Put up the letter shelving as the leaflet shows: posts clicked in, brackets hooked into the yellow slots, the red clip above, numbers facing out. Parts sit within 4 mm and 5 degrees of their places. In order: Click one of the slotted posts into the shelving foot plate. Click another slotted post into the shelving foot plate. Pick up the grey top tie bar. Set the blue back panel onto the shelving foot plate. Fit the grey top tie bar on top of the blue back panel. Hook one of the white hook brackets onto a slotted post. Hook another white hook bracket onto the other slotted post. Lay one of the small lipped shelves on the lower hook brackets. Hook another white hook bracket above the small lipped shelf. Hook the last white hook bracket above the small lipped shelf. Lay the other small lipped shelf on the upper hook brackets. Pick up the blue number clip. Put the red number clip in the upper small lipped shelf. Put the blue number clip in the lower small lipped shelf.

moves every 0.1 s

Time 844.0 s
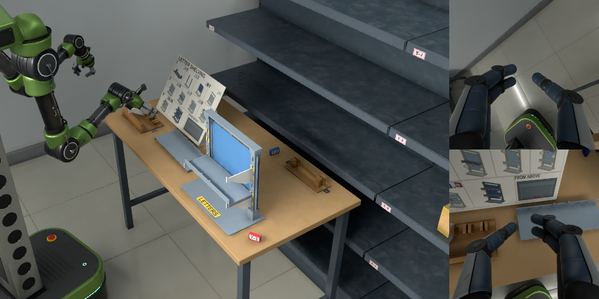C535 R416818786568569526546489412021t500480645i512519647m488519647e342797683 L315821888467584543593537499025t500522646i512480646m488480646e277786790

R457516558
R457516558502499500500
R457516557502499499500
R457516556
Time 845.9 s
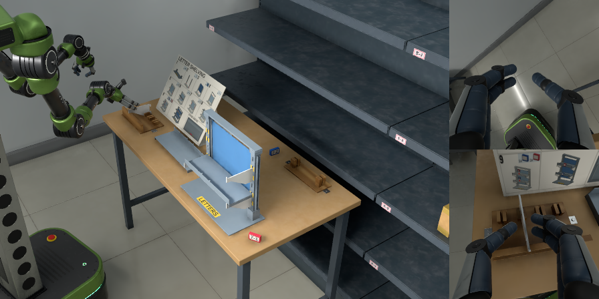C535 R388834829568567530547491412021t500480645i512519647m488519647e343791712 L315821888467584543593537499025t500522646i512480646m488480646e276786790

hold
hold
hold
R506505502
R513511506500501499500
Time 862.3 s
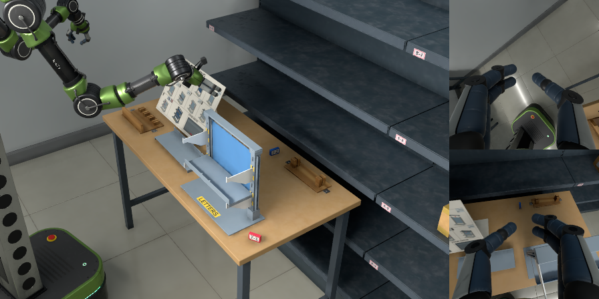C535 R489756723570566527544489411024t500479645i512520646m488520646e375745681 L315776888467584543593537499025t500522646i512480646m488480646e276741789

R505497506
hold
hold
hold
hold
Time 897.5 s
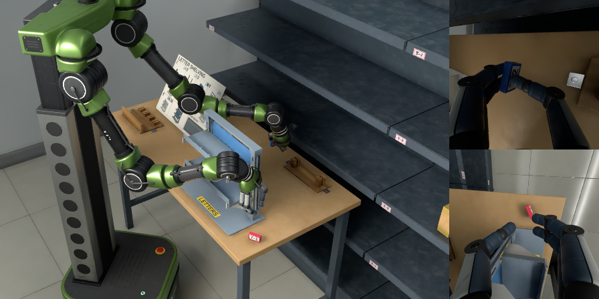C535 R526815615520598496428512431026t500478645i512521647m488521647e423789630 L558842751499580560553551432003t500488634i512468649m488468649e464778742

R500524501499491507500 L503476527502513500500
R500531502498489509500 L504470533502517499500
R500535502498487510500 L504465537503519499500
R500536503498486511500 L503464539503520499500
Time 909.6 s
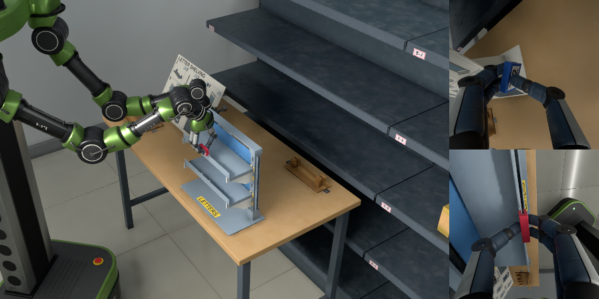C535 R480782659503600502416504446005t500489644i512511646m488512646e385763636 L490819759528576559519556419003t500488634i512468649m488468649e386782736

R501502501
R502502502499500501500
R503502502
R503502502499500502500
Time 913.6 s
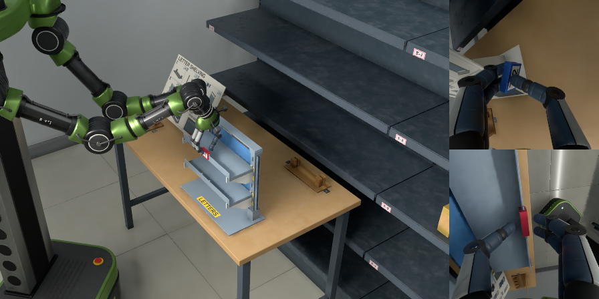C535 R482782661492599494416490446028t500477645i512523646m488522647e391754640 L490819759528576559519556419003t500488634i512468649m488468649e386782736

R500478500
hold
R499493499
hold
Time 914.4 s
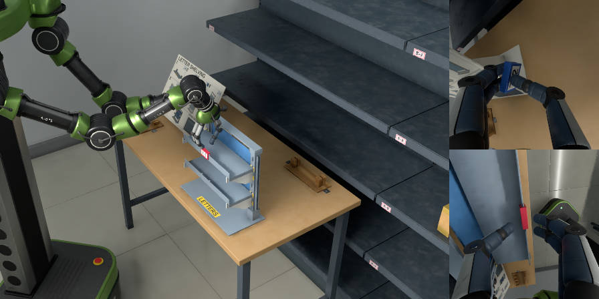C535 R482776660493599493417490446028t500477645i512523646m488522647e392752640 L489819758529576558518556419003t500488634i512468649m488468649e386783736

R493489470494496492500 L474498475500508498500
R490487460492495490500 L466497467500511498500
R487487450489494487500 L457497458500514497500
R485487442487493485500 L451497453500516497500
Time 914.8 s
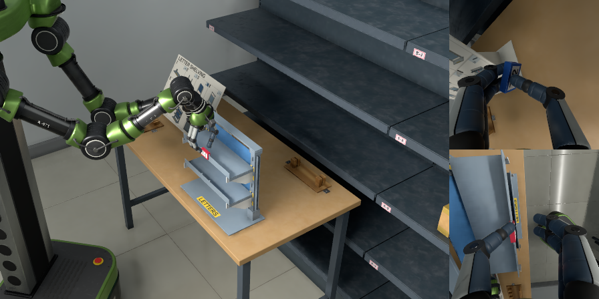C535 R480773647505598483419494442028t500477645i512523646m488522647e389758636 L479818747538575554509555417003t500488634i512468649m488468649e375789733

R483487437485492484500 L447498449500517497500
R482487434485492484500 L447498448500518497500
R481487434484492484500 L447498447500518497500
R481488433484493484500 L449497446500518497500
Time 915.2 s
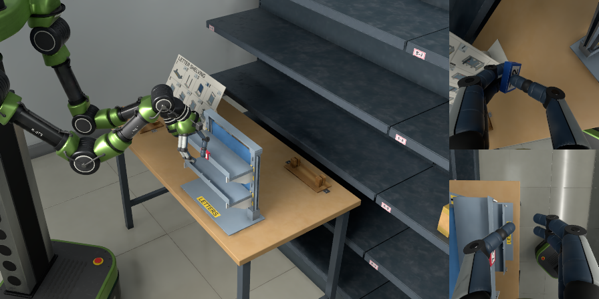C535 R475768626525592469424499435028t500477645i512523646m488522647e380769629 L462818731550573545495555417003t500488634i512468649m488468649e356795731

R481488434484493483500 L452497443501518497500
R481488435484493483500 L457497440501518498500
R481488438485493484500 L464497436502517499500
R482489443486493486500 L471497433502516500500
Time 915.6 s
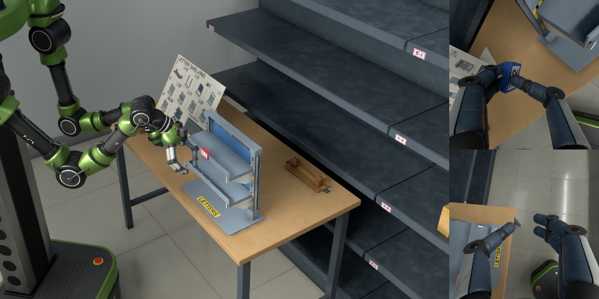C535 R469764605544579457429501429028t500477645i512523646m488522647e370778622 L449817711560571536480557420003t500488634i512468649m488468649e343797731

R484491450488494487500 L480498430502515501500
R487492457489495489500 L489499429503515502500
R489493465491497491500 L500498428503514502500
R491494473493498493500 L509497429503514502500
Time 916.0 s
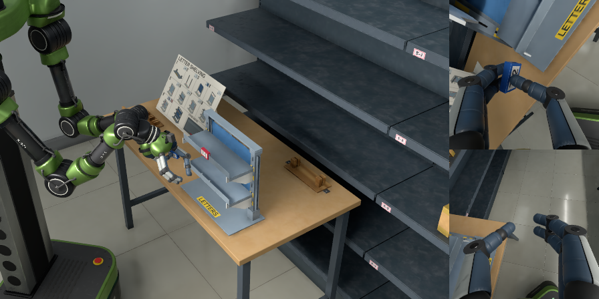C535 R465762591555568451433500426028t500477645i512523646m488522647e362783617 L446816688564571528467559427003t500488634i512468649m488468649e345797727

R493496483 L520496431503514502500
L528495434503515502500
R498499498499500499500 L534494437503515502500
L537493440503514502500
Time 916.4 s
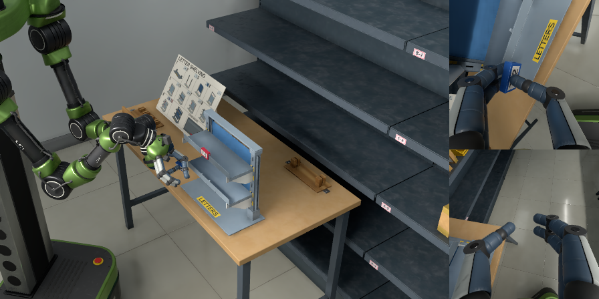C535 R464761588557565450434500425028t500477645i512523646m488522647e360785615 L455815666567572521454561435003t500488634i512468649m488468649e358793716

L537493445503513502500
L536493454502512501500
L534495472501509501500
L532497491
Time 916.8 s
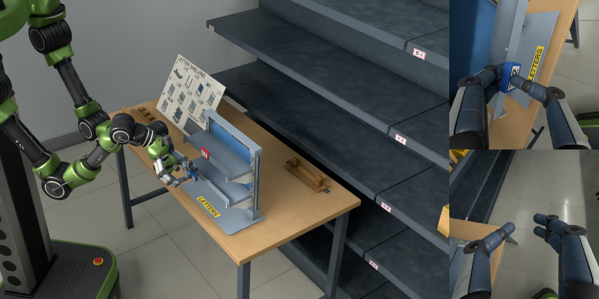C535 R464761588557565450434500425028t500477645i512523646m488522647e359785616 L467814652568572515446562443003t500488634i512468649m488468649e371786705

L527499505
L521500511
L512500509
L506499505
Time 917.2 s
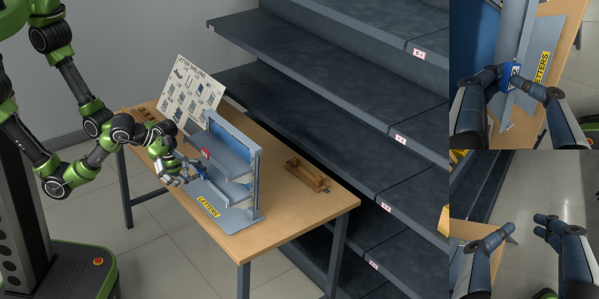C535 R464761588557565450434500425028t500477645i512523646m488522647e359785616 L473814654567572514445562444003t500488634i512468649m488468649e376783704

hold
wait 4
L499499502
R499499502
hold
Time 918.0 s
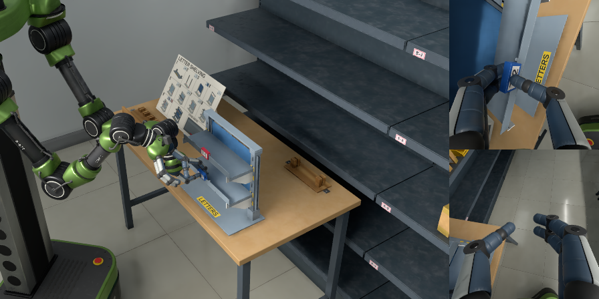C535 R464761588557565450434500425028t500477645i512523646m488522647e359785616 L474814655568572514445562444003t500488634i512468649m488468649e376783705

hold
R499499501
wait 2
L503501502502500497500
L506503504504500495500
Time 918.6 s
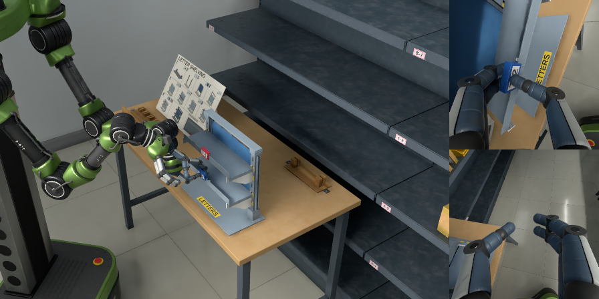C535 R464761588557565450434500425028t500477645i512523646m488522647e359785616 L474814655568572514446562444003t500488634i512468649m488468649e376783705

L507503505
L505503504502500498500
L502504503499500501500
L500506502
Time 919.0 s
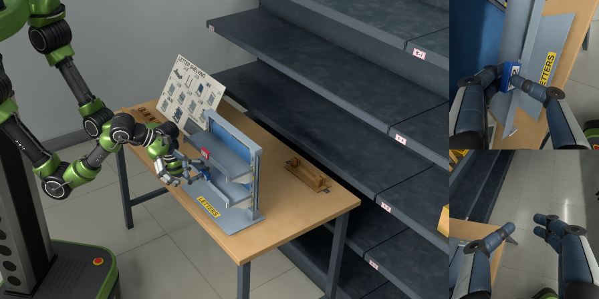C535 R464761588557565450434500425028t500477645i512523646m488522647e359785616 L476815656570570516447565445003t500488634i512468649m488468649e376783705

L499507501498500503500
L499506501
L499504500499500502500
L499503501
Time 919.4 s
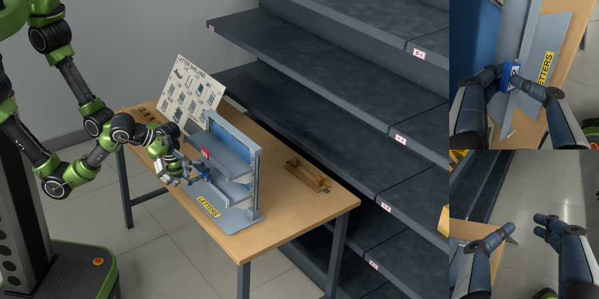C535 R464761588557565450434500425028t500477645i512523646m488522647e359785616 L476817656569571515446564445003t500487634i512467649m488468649e377783705

hold
hold
L500502502499500501500
L501501503
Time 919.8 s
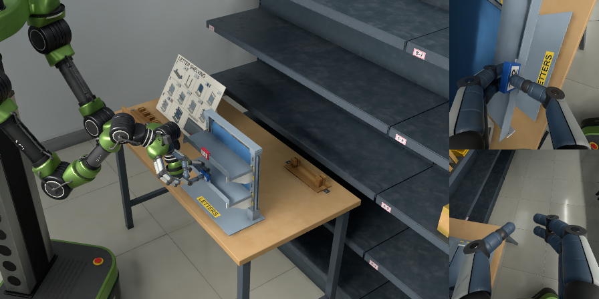C535 R464761588557565450434500425028t500477645i512523646m488522647e359785616 L476817656568571515446563444003t500487633i512467649m488467649e377783705

L502501503499500502500
L503501504499500502500
L503501503499500502500
L502499503498500503500
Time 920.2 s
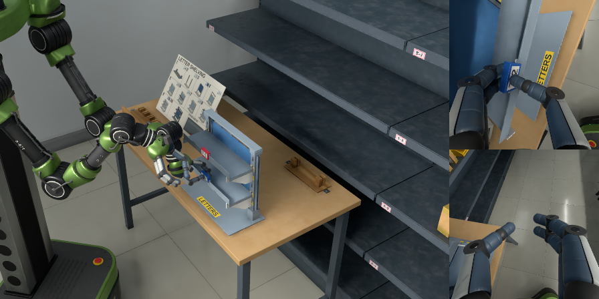C535 R464761588557565450434500425028t500477645i512523646m488522647e360785616 L477817657567573514445561444003t500487633i512467649m488467649e378782705

L501500502496500505500t500500497
L500501502495500507500t500500496
R500499501 L500501501496500506500t500498494
Lt500494493
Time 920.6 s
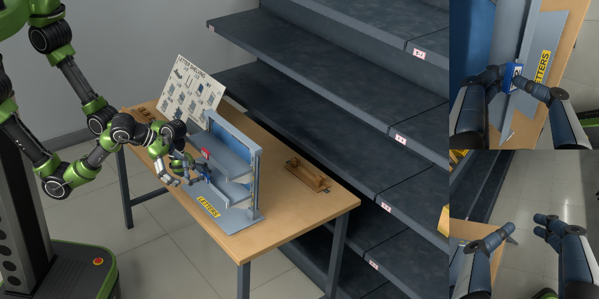C535 R465761588557565450434500425028t500477645i512523646m488522647e360785616 L477818657562578511441555441003t500492632i512471648m488471649e380781705

Lt500490492m500510498
Lt500486492
hold
hold
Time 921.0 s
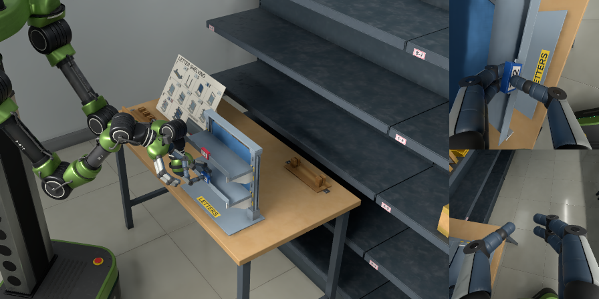C535 R464761588557565450434500425028t500477645i512523646m488522647e360785616 L477818657561578511440555441002t500488632i512469649m488469649e380781705

L499501501498500501500t500497500
L499503501498500503500t500497500
L499504501498500503500t500496499
L500505501t500494497
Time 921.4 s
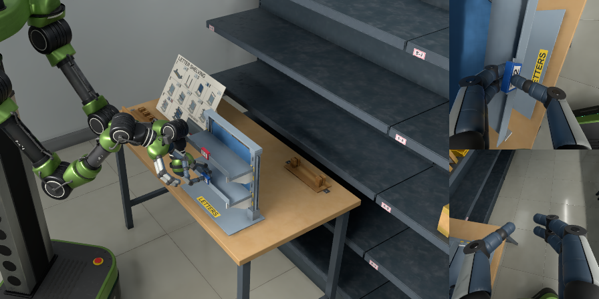C535 R464761588557565450434500425028t500477645i512523646m488522647e360785616 L477819657559580509439552440003t500489634i512469649m488469649e381781706

L500505501t500493495
L500505501t500491493
L499504501
L499504501
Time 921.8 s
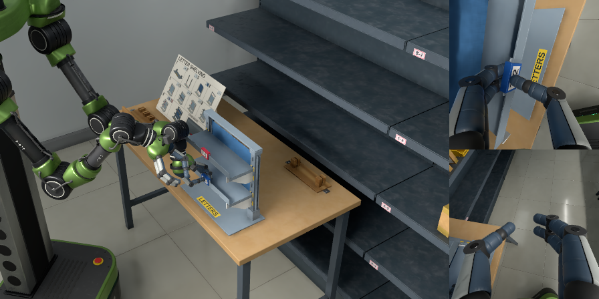C535 R464761588557565450434500425028t500477645i512523646m488522647e360785616 L477820657559580509439552440002t500488633i512468649m488469649e381781706

L499502501
hold
hold
Lt500499499i500481500m500481500
Lt500499498i500479500m500478500
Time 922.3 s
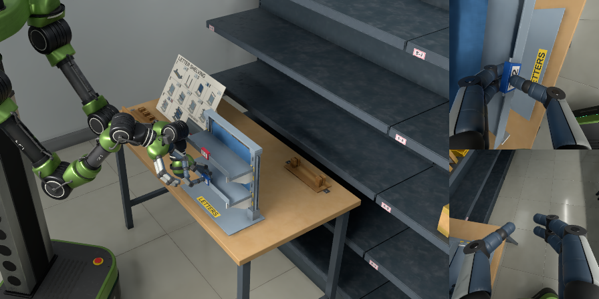C535 R464761588557565450434500425028t500477645i512523646m488522647e360785616 L477821657559580509439552440004t500487632i512466649m488466649e381781706

Lt500499498i500478499m500478499
Lt500500499i500489499m500489499
Lt500501501i500501500m500501500
L499498500t500502502i500506500m500506500
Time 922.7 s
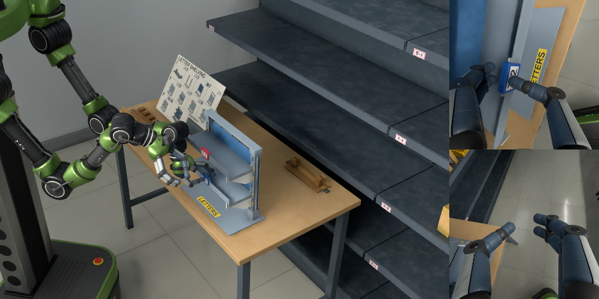C535 R464761588557565450434500425028t500477645i512523646m488522647e360785616 L477821657559580509439552440023t500486631i512447649m488446649e381781706

Lt500502503
Lt500502504m500504500
Lt500500501i500502500
Lt500499499
